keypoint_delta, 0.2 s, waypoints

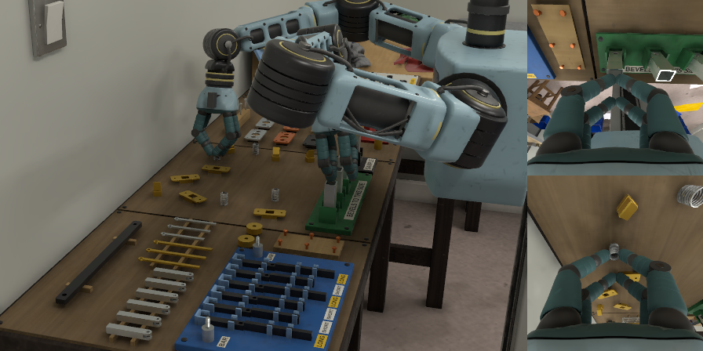R -92 544 1522, -5 97 -22, 97 0 -25, 8, tips 18 -13 130, 19 11 131, -19 7 128, -19 -5 128. L 143 474 1218, 21 98 -8, 25 2 97, 0, tips 19 8 129, 19 -7 129, -19 -6 129, -19 8 129. Base. Camera 573, 1 37 93, 100 -2 0

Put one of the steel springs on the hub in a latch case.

R505496497508499497492499501t500512496i500482492m500489495r500510495 L496493502506501523496500478t500513502i500486502m500486502r500512502 B500500500
